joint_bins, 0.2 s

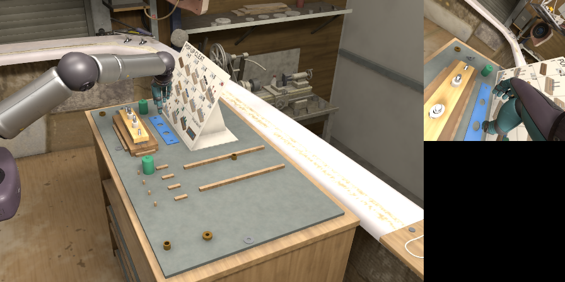R joints 6 61 46 56 -8 54 -60, 662 266 119, 0 0 -100, 20 98 0, 66, tips 15 6 124, 21 87 126, 4 88 126, -13 88 122, -27 88 110. Torso joints 706. Base. Camera 270 -1053 792, 36 77 -52, 91 -42 0

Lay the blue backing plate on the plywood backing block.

123 143 129 112 125 139 110 176 128 128 128 128 128 128 128 128 128 128 128 128 128 128 128 128 128 128 128
